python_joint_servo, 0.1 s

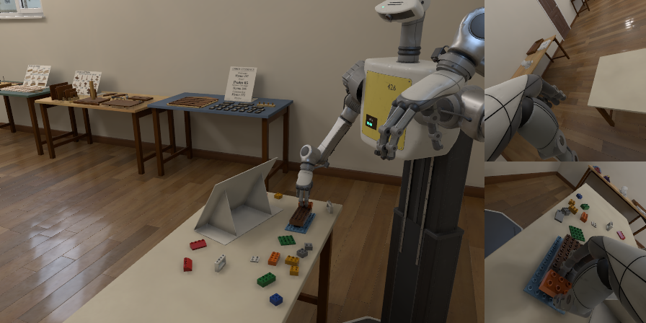R joints -47 55 -12 85 -51 34 58, 119 -501 67, -1 -2 -100, 67 74 -2, 26, tips 15 28 134, 26 69 135, 6 70 135, -12 47 60. L joints -3 83 48 139 93 -99 44, 402 450 666, 0 0 -100, -100 0 0, 104, tips 9 10 133, 25 -112 135, 6 -113 135, -11 -113 131. Torso joints 903. Base. Camera 940 1059 917, -29 -89 -34, -95 32 -2
right.servo_j([-0.820, 0.967, -0.208, 1.483, -0.887, 0.600, 1.015])
right.gripper.move(0.026)
right.move_thumb(0.015, 0.028, 0.134)
right.move_index(0.026, 0.069, 0.135)
right.move_middle(0.006, 0.070, 0.135)
right.move_ring(-0.012, 0.047, 0.060)
left.servo_j([-0.051, 1.447, 0.838, 2.430, 1.620, -1.724, 0.768])
left.gripper.move(0.104)
left.move_thumb(0.009, 0.010, 0.133)
left.move_index(0.025, -0.112, 0.135)
left.move_middle(0.006, -0.113, 0.135)
left.move_ring(-0.011, -0.113, 0.131)
torso.move(0.903)
base.move(0.000, 0.000, 0.000)

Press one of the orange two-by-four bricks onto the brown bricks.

right.servo_j([-0.821, 0.957, -0.199, 1.474, -0.876, 0.619, 0.999])
right.gripper.move(0.010)
right.move_thumb(0.018, 0.056, 0.125)
right.move_index(0.024, 0.057, 0.132)
right.move_middle(0.006, 0.060, 0.131)
